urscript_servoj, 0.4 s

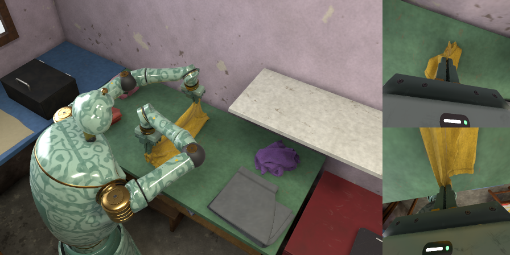R joints 113 4 -89 106 -111 111 42, 372 43 94, -12 -6 -99, 42 -91 0, 4. L joints 113 16 -90 53 -132 106 27, 721 172 128, 24 9 -97, 41 -91 1, 4. Torso joints 184. Base. Camera -28 -906 1296, 39 58 -72, 83 -56 0
servoj([1.9764, 0.0644, -1.5577, 1.8480, -1.9422, 1.9366, 0.7251]) # right
rq_move(247) # right
servoj([1.9761, 0.2831, -1.5749, 0.9223, -2.3008, 1.8549, 0.4733]) # left
rq_move(247) # left
set_torso([0.184])
set_base([0.000, 0.000, 0.0000])

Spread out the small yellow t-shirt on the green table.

servoj([1.9602, -0.0250, -1.5973, 1.8019, -1.9695, 1.9306, 0.7674]) # right
rq_move(255) # right
servoj([1.9129, 0.4121, -1.5374, 1.0494, -2.2771, 1.8038, 0.5072]) # left
rq_move(255) # left
set_base([0.000, 0.000, -0.0001])
